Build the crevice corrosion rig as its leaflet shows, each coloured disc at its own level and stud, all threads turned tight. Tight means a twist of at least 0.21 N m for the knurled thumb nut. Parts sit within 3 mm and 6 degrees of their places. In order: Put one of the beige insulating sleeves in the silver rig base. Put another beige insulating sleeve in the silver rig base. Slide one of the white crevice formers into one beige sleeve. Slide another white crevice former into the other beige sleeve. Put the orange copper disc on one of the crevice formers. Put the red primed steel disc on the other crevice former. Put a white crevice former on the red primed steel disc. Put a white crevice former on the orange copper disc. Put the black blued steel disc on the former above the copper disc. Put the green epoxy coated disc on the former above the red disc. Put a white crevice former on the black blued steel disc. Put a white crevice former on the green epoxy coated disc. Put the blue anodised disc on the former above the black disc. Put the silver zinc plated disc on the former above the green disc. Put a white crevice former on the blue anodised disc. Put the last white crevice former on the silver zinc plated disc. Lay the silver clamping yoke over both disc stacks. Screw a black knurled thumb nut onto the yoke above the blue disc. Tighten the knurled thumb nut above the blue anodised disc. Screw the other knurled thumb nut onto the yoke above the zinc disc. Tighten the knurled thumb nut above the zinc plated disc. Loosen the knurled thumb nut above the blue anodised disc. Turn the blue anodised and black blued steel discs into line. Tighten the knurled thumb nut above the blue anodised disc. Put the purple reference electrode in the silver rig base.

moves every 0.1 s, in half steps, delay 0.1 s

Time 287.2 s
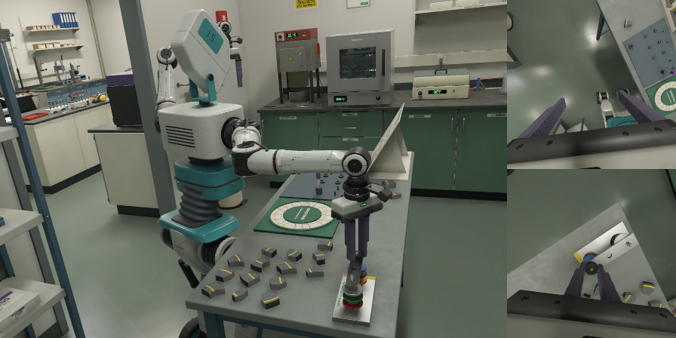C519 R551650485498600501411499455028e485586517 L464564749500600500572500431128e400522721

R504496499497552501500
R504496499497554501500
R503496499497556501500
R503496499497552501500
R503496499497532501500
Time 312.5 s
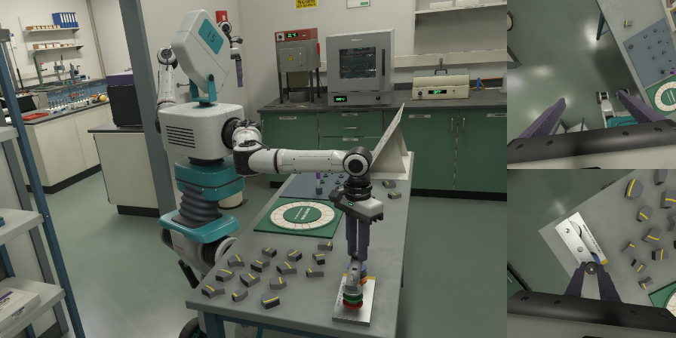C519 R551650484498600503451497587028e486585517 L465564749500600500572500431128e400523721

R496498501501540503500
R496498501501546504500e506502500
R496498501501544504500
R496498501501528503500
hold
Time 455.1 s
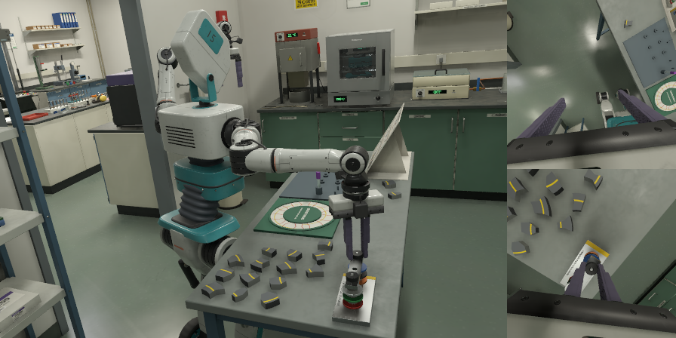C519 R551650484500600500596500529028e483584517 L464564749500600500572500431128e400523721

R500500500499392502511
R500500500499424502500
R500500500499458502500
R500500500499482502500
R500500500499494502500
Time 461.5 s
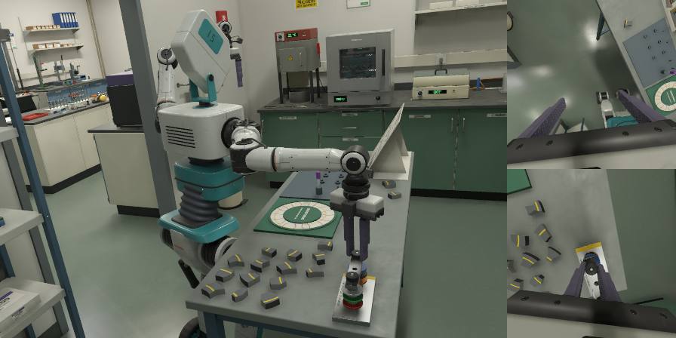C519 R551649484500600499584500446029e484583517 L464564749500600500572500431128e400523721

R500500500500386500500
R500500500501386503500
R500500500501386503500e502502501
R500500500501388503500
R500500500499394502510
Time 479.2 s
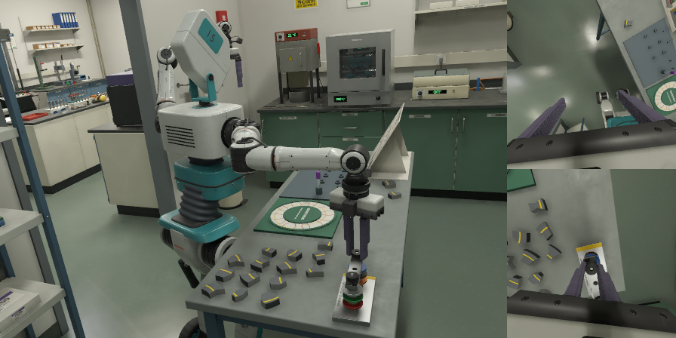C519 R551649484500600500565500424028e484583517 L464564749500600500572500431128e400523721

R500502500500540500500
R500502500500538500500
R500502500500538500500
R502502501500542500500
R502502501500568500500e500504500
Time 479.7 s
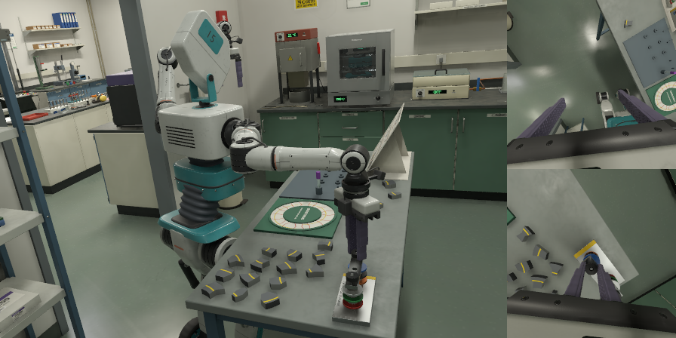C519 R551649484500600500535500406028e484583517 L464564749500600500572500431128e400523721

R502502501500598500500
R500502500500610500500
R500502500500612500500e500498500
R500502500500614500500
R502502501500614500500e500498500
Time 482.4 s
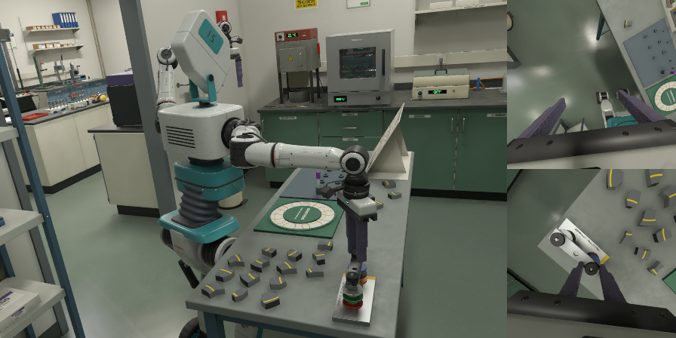C519 R551649484500600500467500594039e484580518 L465564749500600500572500431128e400523721

R500500500500386500500e498510499
R500500500500386500500
R501500498498386499500
R500500500498388499500e501508498
R500500500500388500500
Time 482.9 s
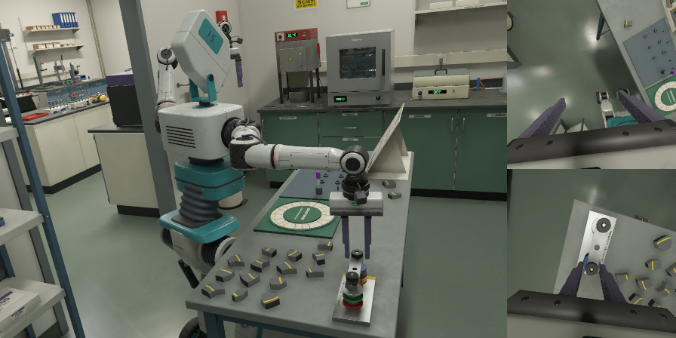C519 R551649484500600500401500514039e483581518 L465564749500600500572500431128e400523721

R500500500500386500500
R500500500500386500500e500504500
R500500500500386500500
R500500500500386500500
R500500500500388500500e500506500
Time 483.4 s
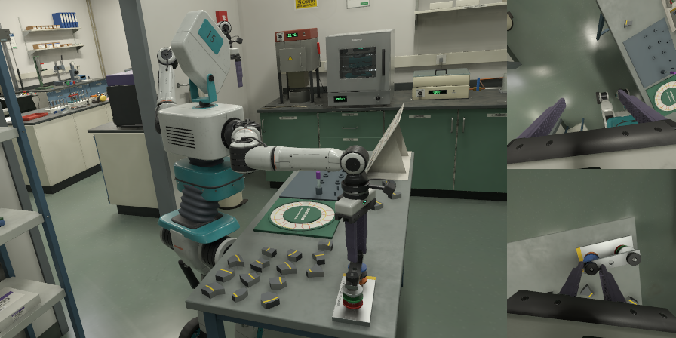C519 R551649484500600500441501419039e484583517 L465564749500600500572500431128e400523721

R500500500500388500500
R500500500500386500500
R500500500500386500500e500504500
R500500500500388500500
R502500501500388500500
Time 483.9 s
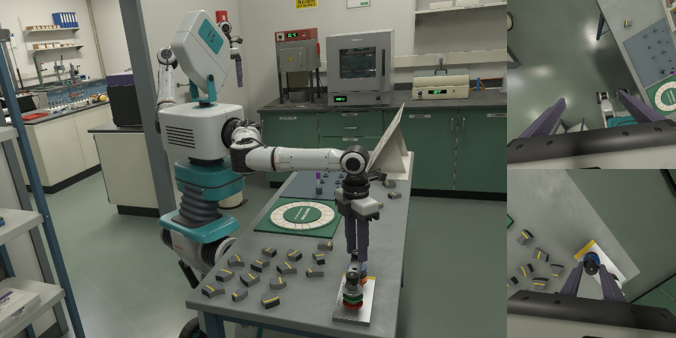C519 R551649484500600501544500410039e484583517 L465564749500600500572500431128e400523721

R500500500500386500500e500506500
R500500500500386500500
R500500500500386500500
R498500499499386502500e497502501
R500500500499388502500
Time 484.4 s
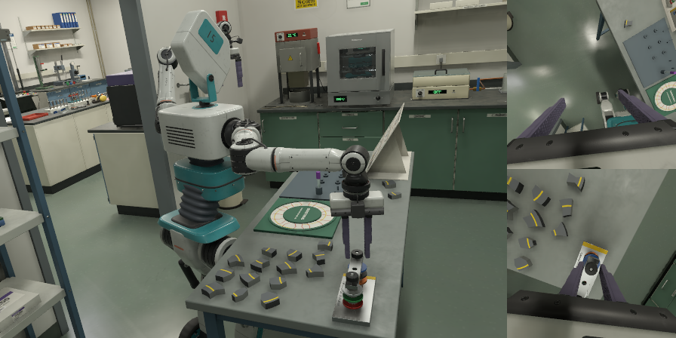C519 R551649484500600500600500508039e484584517 L465564749500600500572500431128e400523721

R500500500500388500500
R500500500500392500479e496504501
R500500500500422500500
R502500501500458500500
R500502500500482500500
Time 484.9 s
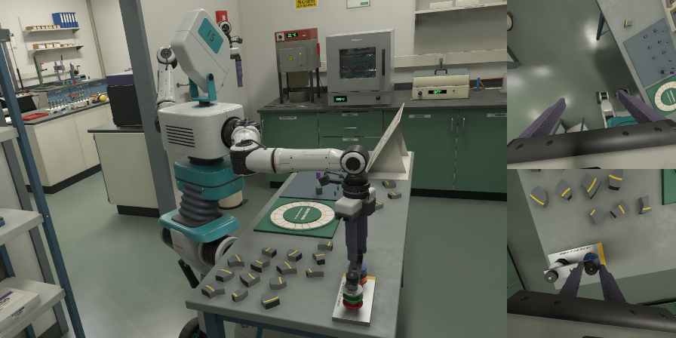C519 R551649484500600500563500578029e484585517 L464564749500600500572500431128e399522721

R500500500
hold
hold
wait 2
R500500500500548500500
R500500500500596500500e500504500
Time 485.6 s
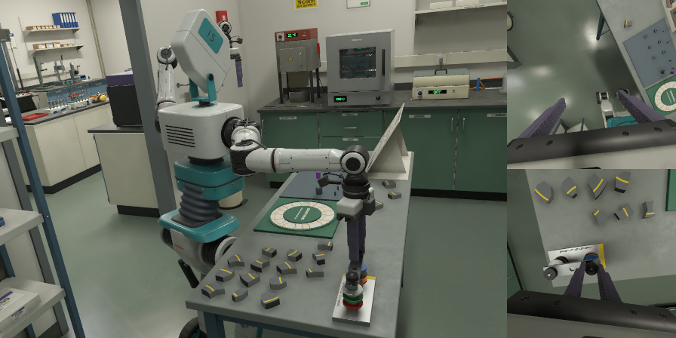C519 R551649484500600500572500569028e484584517 L464564749500600500572500431128e399522721

R500500500500612500500
R500500500500614500500
R500500500500614500500
R500500500500612500500e497502501
R500500500500612500500
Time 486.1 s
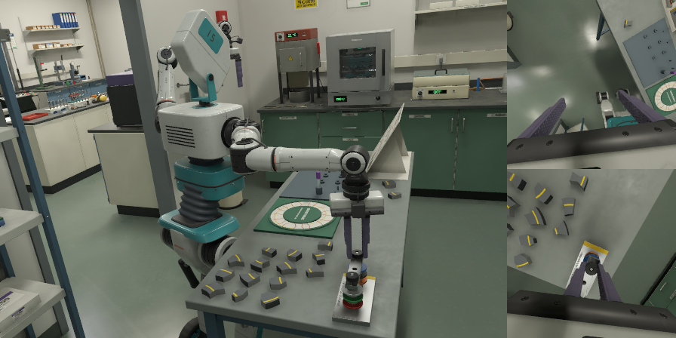C519 R551649484500600500598500480028e484584517 L464564749500600500572500431128e399522721

R500500500500614500500
R500500500500614500500e500498500
R500500500500614500500
R500500500500614500500e500500500
R500500500500614500500
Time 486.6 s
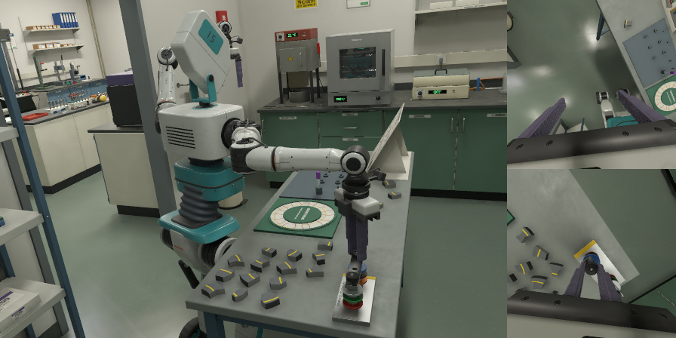C519 R551649484500600500528500404028e484583517 L465564749500600500572500431128e400523721

R500500500500612500500e500498500
R500500500500612500500
R500500500500614500500e500498500
R500502500498614499500
R500502500500614500500e496500501
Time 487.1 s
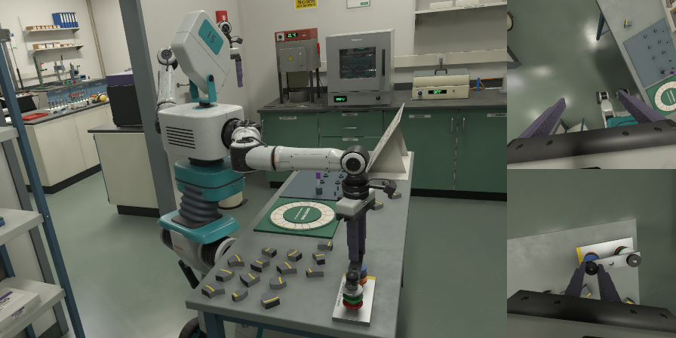C519 R551649484500600500421500439028e484582518 L465564749500600500572500431128e400523721

R500502500500614500500
R500502500500612500500
R500502500500612500500e497498501
R500502500500614500500
R500502500500614500500e500500500
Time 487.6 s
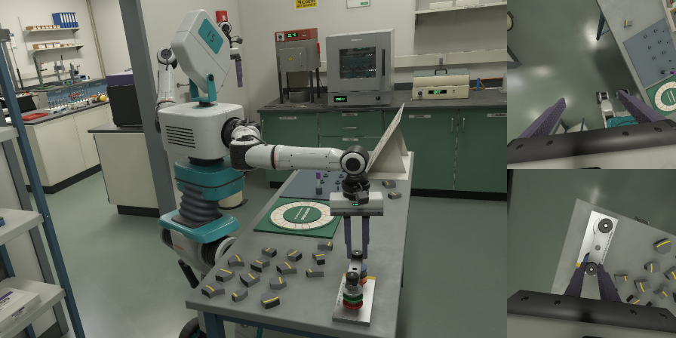C519 R551649484500600500405500531028e484581518 L464564749500600500572500431128e399523721

R500502500500614500500
R500502500500614500500
R500502500500612500500e497496501
R500502500500606500511
R500502500500578500500
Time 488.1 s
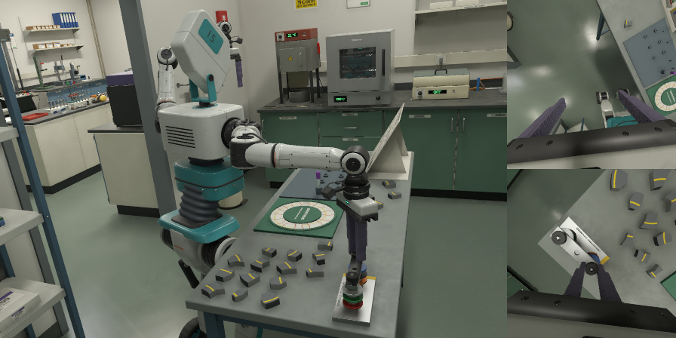C519 R551649484500600500482500598028e484580518 L464564749500600500572500431128e400523721

R500502500500544500500
R500500500498518499500
hold
R500498500500500500500
hold
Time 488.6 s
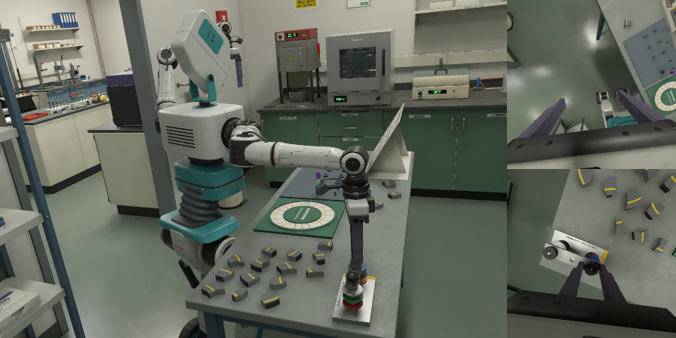C519 R551650484500600499512501599039e484579518 L464564749500600500572500431128e400523721

hold
hold
R500500500500452500500e498510499
R500500500500404500500
R500500500500388500500
R500500500500386500500e498508499
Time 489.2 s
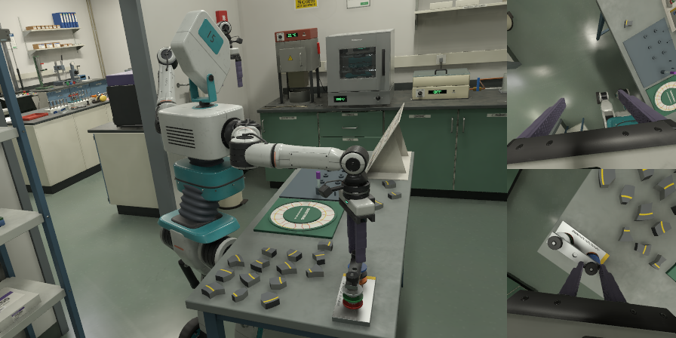C519 R551650484500600500477500597039e484580518 L464564749500600500572500431128e400523721

R500500500500386500500
R501502498499388502500
R500502500499388502500e504504499
R502500501500386500500
R500498500500386500500e498508499
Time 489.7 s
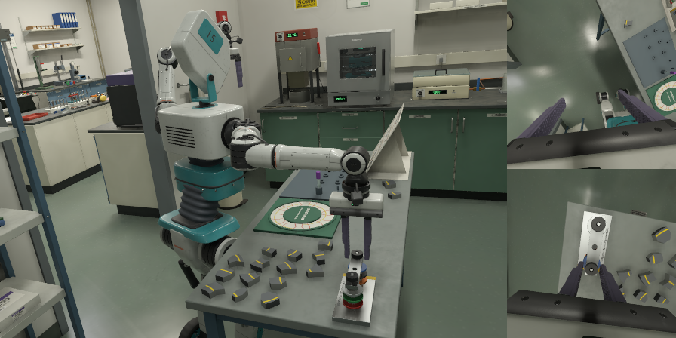C519 R551650484500600500401500514039e484582518 L465564749500600500572500431128e400523721

R498500499500386500500
R500500500500386500500
R500500500500388500500e498508499
R500500500500388500500
R502500501500386500500
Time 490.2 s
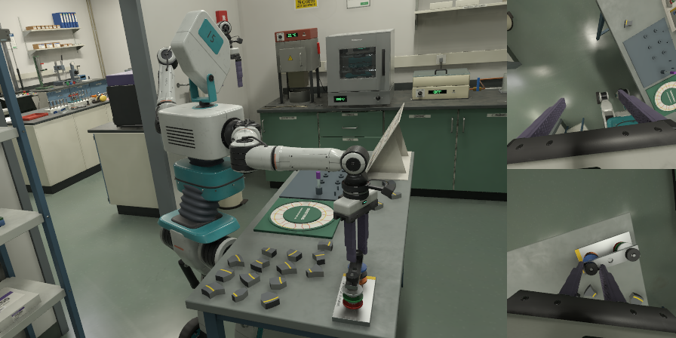C519 R551650484500600500441500419039e484583517 L465564749500600500572500431128e400523721

R500500500500386500500e500502500
R500500500500388500500
R500500500500388500500e503504499
R500500500499386502500
R500500500499386502500e500506500
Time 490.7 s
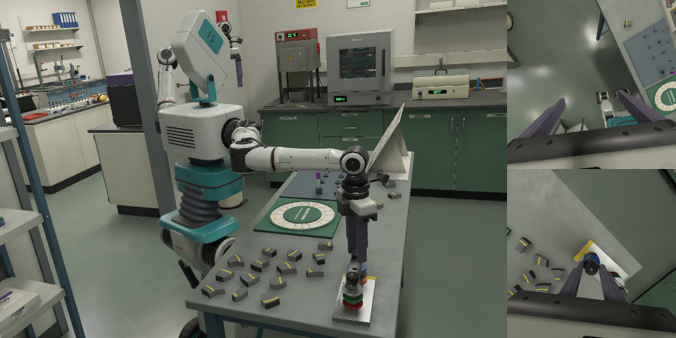C519 R551650484500600500534500406039e483584517 L465564749500600500572500431128e400523721

R500500500502386501500
R500500500502388501500
R500500500500388500500e500502500
R500500500500386500500
R500500500499386502500
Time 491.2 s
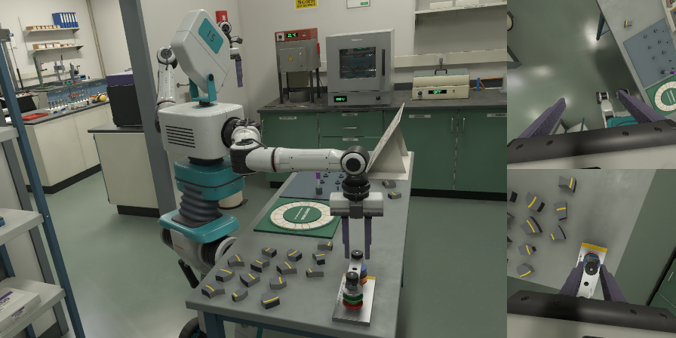C519 R551650484500600500600500497039e484584517 L464564749500600500572500431128e400523721

R500500500499386502500e497504501
R500500500500392500479
R500500500500424500500
R500502500500458500500
R500500500500482500500
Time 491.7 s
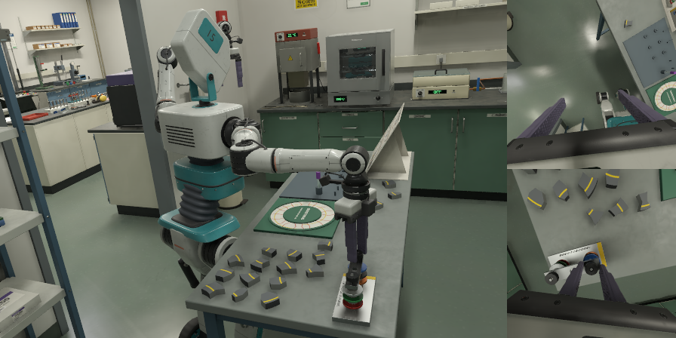C519 R551650484500600500567500574039e484584517 L464564749500600500572500431128e399522721

hold
hold
hold
hold
R500500500500548500500e500506500
R500500500500596500500
